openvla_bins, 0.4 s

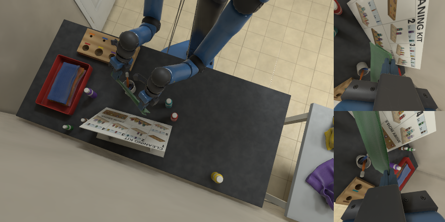R -246 -170 952, -43 49 76, -63 44 -64, 5. L -118 -21 924, -43 49 76, -64 43 -64, 5. Base. Camera 1188, 0 -18 -98

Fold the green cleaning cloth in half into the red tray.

128 128 128 128 128 128 0 128 128 128 128 128 128 0 167 68 99
